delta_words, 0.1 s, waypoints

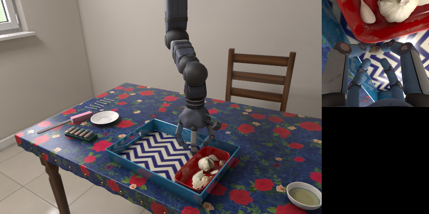R 90 477 701, 0 100 0, -99 0 16, 36, tips 0 -26 147, 26 0 147, 0 26 147, -26 0 146. Base. Camera 1263, -2 42 91, 100 5 0

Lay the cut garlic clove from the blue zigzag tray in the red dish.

R left 1 down 10 ccw 1 open 1t500500500i500500500m500500500r499500500 B500500500
